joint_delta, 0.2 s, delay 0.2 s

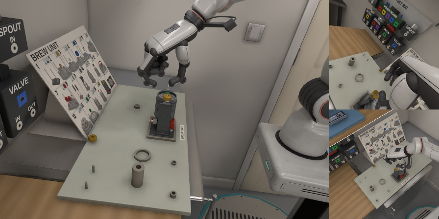R joints -2 -6 117 15 45 -56, 566 95 1052, -1 0 -100, 87 49 0, 20, tips 24 37 155, 24 95 156, 9 62 106, -14 57 94, -31 56 84. Torso joints 478. Base. Camera 497 716 1342, 7 -86 -51, -98 -15 12

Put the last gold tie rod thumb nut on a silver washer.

R425531496277391941500t500500500i500500500m500500500r500500500l501500499 B500500500
